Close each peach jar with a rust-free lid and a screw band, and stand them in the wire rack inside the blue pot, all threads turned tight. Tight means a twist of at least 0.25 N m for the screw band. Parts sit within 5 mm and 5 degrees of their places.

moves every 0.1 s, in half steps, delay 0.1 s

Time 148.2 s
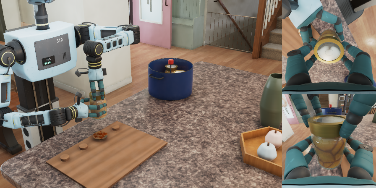C525 R449674588566516573574501433071t518458631i519545631m481544631r481457631e339676568 L450659588500600499479501598059t519537630i519462631m481463631r481537631e488607655

Ri499461492m499461492r499538492
hold
Ri499460492m499461492r499538492 L498502505503504501500
hold
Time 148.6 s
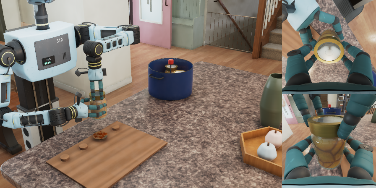C525 R449674588567516572573501432071t519457631i519545631m481544631r481457631e339676569 L450659588501600499485501599059t519537630i519462631m481463631r481537631e488607655

hold
R498498501t500519499i499469496m499470496r499529496
Rt500506500i500489500m500490500r500510500
Rt500499500i500501500m500501500r500499500
Rt500497500i500503500m500503500r500497500 L497500503
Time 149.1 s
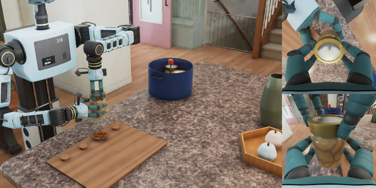C525 R449675588567516572573501432073t519456631i519545631m481544631r481455631e339676569 L450659588500600499485501599059t519537630i519462631m481463631r481537631e488607655

Rt500496500i500505500m500505500r500496500
Rt500489500i500512500m500512500r500491500
R496500501t500488500i500509500m500509500r500490500
Rt500492500i500505500m500506500r500493500
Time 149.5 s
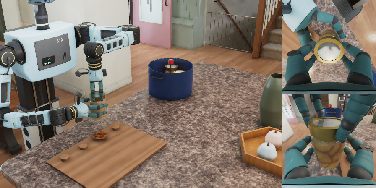C525 R449674587566516573574500433088t519448631i519553631m481552631r481448631e339676568 L450660589500600500486500599059t519537630i519462631m481463631r481537631e488607655

R494498500t500499500r500498500 L499490503
R482492486500502500500 L499470503500496500500
R466484468499506503500t500502500 L500444506500486500500
R449476447495508510500 L510410515500460500500
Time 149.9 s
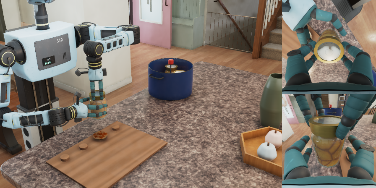C525 R447673585567516573574500432095t519444631i519555631m481555631r481444631e337675567 L450657589500600500484500599059t519537630i519462631m481463631r481537631e488606655

R443472436491510521500 L519380527500432500500
R456472442487512528500 L530366540500406500500
R477478457484516536500 L538366549500390500500e503436552
R493484471484520541500 L553382565500380500500e506446571
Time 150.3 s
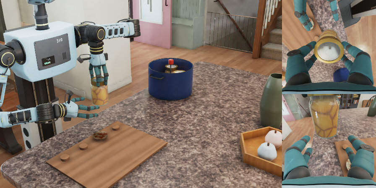C525 R440669575568530567568506427094t519445631i519555631m481555631r481444631e331671560 L454638594500600500442500582059t519537630i519462631m481463631r481537631e489597661

R500486477482522541500 L568402581500378500500e507458590
R498488479481524540500 L579436598500384500500e508480610
R498486479481526540500 L587464608502392499500e505494623
R498486479482528537500 L589486614502398499500e500510627
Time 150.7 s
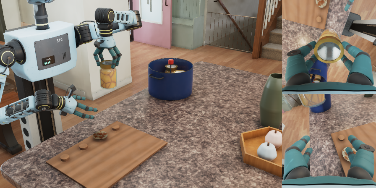C525 R440668571566552554556513418094t519445631i519555631m481555631r481444631e332667552 L466626608500600499404500529059t519537630i519462631m481463631r481537631e490592678

R500488478481530535500 L592494615502400499500e492518628
R500488477481532533500 L591496613502402499500e484522620
R500488477481534533500 L591496613502402499500e478528614
R500488477480534531500 L591496613503402501500e471528608
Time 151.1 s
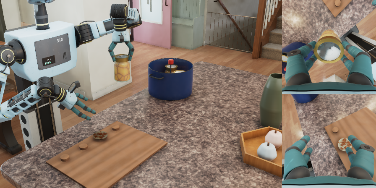C525 R440667567562570536538513409094t519445631i519555631m481555631r481444631e338664546 L482626626500600499403500474059t519537630i519462631m481463631r481537631e488596698

R498488477479536529500 L592498615502402499500e467528597
R498488477479536528500 L592498615502402499500e464526585
R498488479477536524500 L590498615502402499500
R499490481479530519500 L589496614502402499500
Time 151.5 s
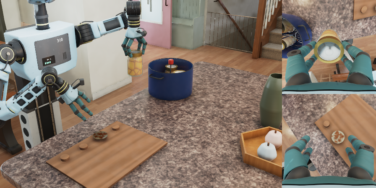C525 R440665562555582515517506402094t519445631i519555631m481555631r481444631e347661542 L497626644500600500431499427059t519537630i519462631m481463631r481537631e482600713

R498492484484524515500 L589496614502402499500i501537489m501537489r501464490
R496496491490516508500 L591496613504402499500i501537489m501537489r501464490
Re513498499 L591496613504402499500i501537489m501537489r501464490e473508536
L588496612504404499500i501537489m501537489r501464490e476502526
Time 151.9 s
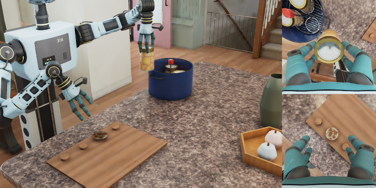C525 R440665560550586503506500400094t519445631i519555631m481555631r481444631e352660541 L512626663499600500480500402059t519537630i519462631m481463631r481537631e477604722

Re503500501 L584496607503408497500i501537489m501537489r501464490e481496522
R496498500 L572496592503420497500i501537489m501537489r501464490e488498513
L556496573501436497500i501537489m501537489r501464490e495496504
L533494545502460499500i501537489m501537489r501464490e498496501
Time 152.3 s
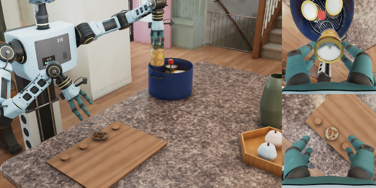C525 R440664560550586502506499400094t519445631i519555631m481555631r481444631e352660541 L525626679499600500526500403059t519537630i519462631m481463631r481537631e474604725

L515494522i501537489m501537489r501464490e498496501
R495500498500500500500 Li501537489m501537489r501464490e499494498
L496492501501498497500i501537489m501537489r501464490
Li501537489m501537489r501464490
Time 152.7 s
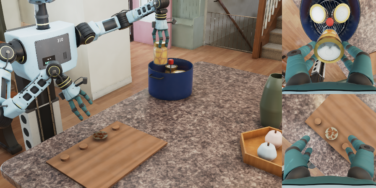C525 R440664560550586502506499400094t519445631i519555631m481555631r481444631e352660541 L528627681499600501534501406059t519537630i519462631m481463631r481537631e474604725

Li501537489m501537489r501464490
Li501537489m501537489r502464490
L496494500i502537489m502537489r502464490
Li502537489m502537489r502464490
R496498500 Li502537489m502537489r502464490
Li502537489m502537489r502464490
Li502537489m502537489r502464490
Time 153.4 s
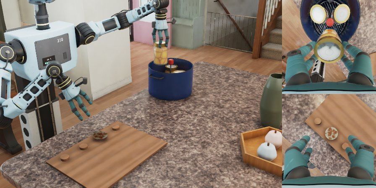C525 R440664560550587502506499400094t519445631i519555631m481555631r481444631e352660541 L528627681500600501534501406059t519537630i519462631m481463631r481537631e474604725

Li502537489m502537489r502464490
Li502537489m502537489r502464490
R495500498 L494492496i502537489m502537489r502464490
Li502537489m502537489r502464490
L492492497i502537489m502537489r502464490
Li502537489m502537489r502464490
Li502537489m502537489r502464490
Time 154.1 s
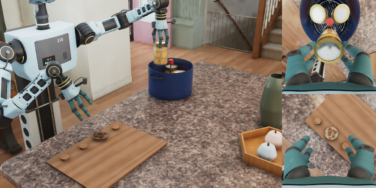C525 R440665560550586502506499400094t519445631i519555631m481555631r481444631e352660541 L528626681500600501534501406059t519537630i519462631m481463631r481537631e474604725

Li502537489m502537489r502464490
Li502537489m502537489r502464490
L496500500i502537489m502537489r502464490
L495522498i502537489m502537489r502464490
L495550498i502537489m502537489r502464490
R496498500 L495584498i502537489m502537489r502464490
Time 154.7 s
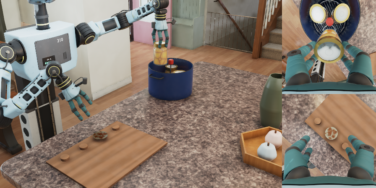C525 R440665560550586502506499400094t519445631i519555631m481555631r481444631e352660541 L527628681500600501534501406059t519537630i519462631m481463631r481537631e474604725

L496608500i502537489m502537489r502464490
L494622500i502537489m502537489r502464490
L493620498497500499500i502537489m502537489r502464490
L493606498i502537488m502537488r502464489
